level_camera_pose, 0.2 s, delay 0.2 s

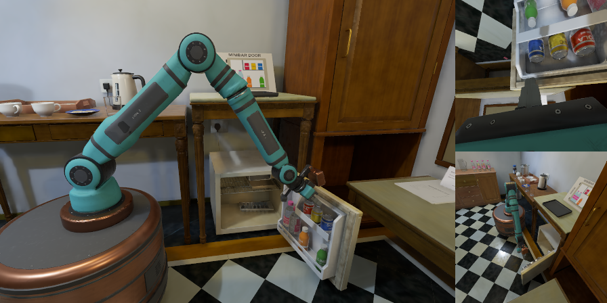R 393 507 849, 73 68 8, -22 12 97, 0. Base. Camera 967, 0 31 95, 100 0 0
R598627462573568508478512597000 B500500500

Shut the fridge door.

R623618462553585501476514596000
